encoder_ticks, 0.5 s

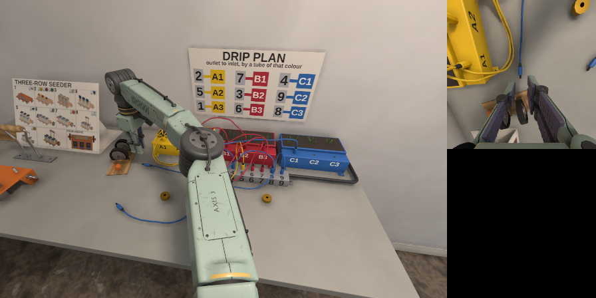R joints -14 96 -79 47 89 -100 -24, 769 421 103, 0 6 -100, -100 9 0, 22. Torso joints 607. Base. Head 9 38. Camera 241 14 549, 78 12 -62, 16 -99 0
1894,3144,1152,2580,3055,915,1773,22,607,0,0,2048,2151,2481

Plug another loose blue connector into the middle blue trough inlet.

1904,3128,1147,2599,3050,936,1779,22,607,0,0,2048,2151,2481
